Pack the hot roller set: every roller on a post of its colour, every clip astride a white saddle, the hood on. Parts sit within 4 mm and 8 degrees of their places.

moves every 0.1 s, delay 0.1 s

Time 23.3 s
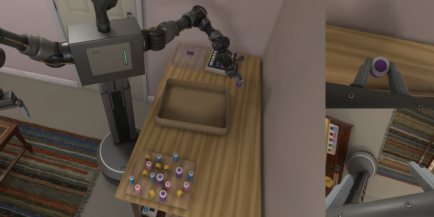C549 R352683393500600500404500471110e316609447 L629759539564574481472500404032e552681601

L514500562501484500500e488501511
L512500561500483500500e490502509
L511499562500483499500e492500506
L510499562500483499500e493502505
L508499563501483500500e495503504
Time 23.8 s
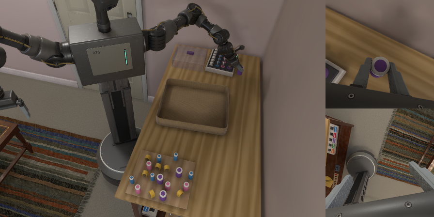C549 R352683394500600500404500471110e316609447 L637759570567575500501499400032e545680607

L507500563501483500500e498503501
L507500562501484500500e500505500
L506499562500484500500
L504499562500483500500
L503499563500483500500
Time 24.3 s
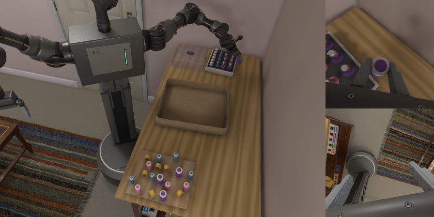C549 R352683394500600500404500471110e316609447 L642759601564575519529500404032e541681609

L503500562501483500500
L503500562501484500500e513511490
L502500557500485499500
L501501550500486499500
L500502538501489500500
